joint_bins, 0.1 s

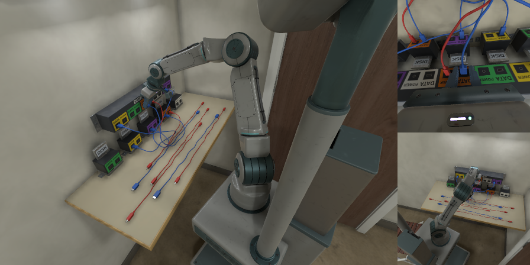R joints 47 29 57 97 -27 38 2, 660 -21 201, 49 13 -86, -26 97 0, 25. Torso joints 471. Base. Camera -93 442 676, 52 -58 -62, -77 -64 -4

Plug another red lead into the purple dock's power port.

132 125 131 130 131 129 126 71 128 128 128 128
